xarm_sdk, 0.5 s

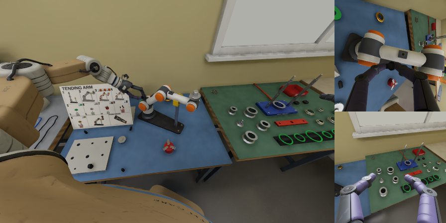R 530 -340 448, 85 15 -51, 17 -99 0, 66, tips 0 -42 146, 0 41 147. L 521 395 221, 41 -56 -72, 20 -71 68, 14, tips 0 15 146, 0 -16 146. Base. Head 24 47. Camera 91 33 663, 62 28 -73, 41 -91 0
right.set_servo_cartesian([529.6, -340.3, 447.5, -179.9, -59.2, 9.8])
right.set_gripper_position(446)
right.move_thumb(0.0, -41.7, 146.1)
right.move_index(0.0, 41.1, 146.8)
left.set_servo_cartesian([521.3, 395.3, 220.6, 136.6, -10.2, 25.6])
left.set_gripper_position(98)
left.move_thumb(0.0, 15.4, 145.7)
left.move_index(0.0, -15.6, 146.3)
base.move(0.0, 0.0, 0.0)
head.move(24.0, 46.9)

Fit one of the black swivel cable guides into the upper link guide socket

right.set_servo_cartesian([529.7, -340.3, 447.5, -179.7, -59.2, 9.7])
right.set_gripper_position(448)
right.move_thumb(0.0, -42.3, 146.1)
right.move_index(0.0, 41.3, 146.8)
left.set_servo_cartesian([560.2, 383.0, 253.2, 131.7, -20.7, 17.1])
left.set_gripper_position(0)
left.move_thumb(0.0, 7.6, 142.7)
left.move_index(0.0, -3.0, 141.5)
base.move(-0.2, 0.0, 0.0)
